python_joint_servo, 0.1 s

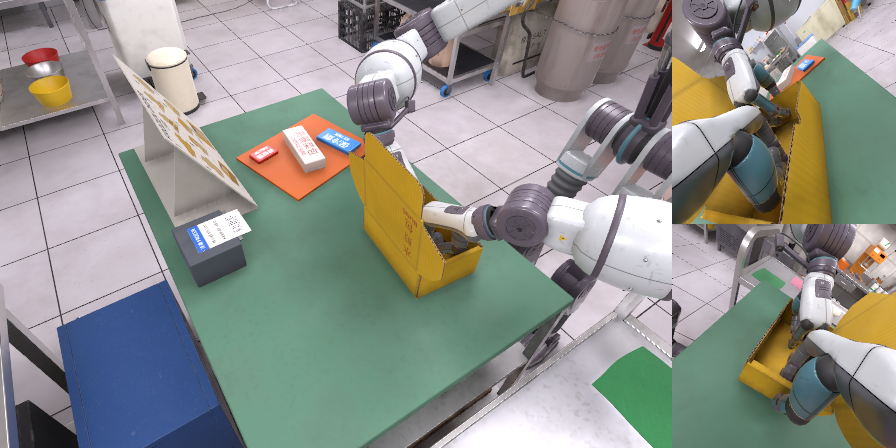R joints 48 39 -46 99 73 -78 -45, 603 -136 43, 0 -14 -99, 8 99 -14, 7, tips 24 36 152, 30 61 151, 7 65 150. L joints 61 41 -78 105 53 -34 -7, 606 -18 21, 23 -13 -96, -32 92 -20, 0, tips 29 -52 101, 26 -55 152, 8 -55 93. Torso joints 552. Base. Camera 1068 398 731, -35 -60 -72, -86 52 -1
right.servo_j([0.835, 0.680, -0.806, 1.729, 1.268, -1.355, -0.785])
right.gripper.move(0.007)
right.move_thumb(0.024, 0.036, 0.152)
right.move_index(0.030, 0.061, 0.151)
right.move_middle(0.007, 0.065, 0.150)
left.servo_j([1.065, 0.717, -1.369, 1.839, 0.929, -0.592, -0.128])
left.gripper.move(0.000)
left.move_thumb(0.029, -0.052, 0.101)
left.move_index(0.026, -0.055, 0.152)
left.move_middle(0.008, -0.055, 0.093)
torso.move(0.552)
base.move(0.000, 0.000, 0.000)

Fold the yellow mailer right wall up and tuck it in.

right.servo_j([0.837, 0.672, -0.806, 1.715, 1.268, -1.345, -0.801])
right.gripper.move(0.000)
right.move_thumb(0.024, 0.063, 0.143)
right.move_index(0.029, 0.053, 0.147)
left.servo_j([1.073, 0.719, -1.363, 1.848, 0.927, -0.607, -0.122])
left.move_thumb(0.029, -0.054, 0.100)
left.move_index(0.017, -0.078, 0.156)
left.move_middle(0.008, -0.054, 0.094)
torso.move(0.550)
base.move(0.000, 0.000, -0.001)
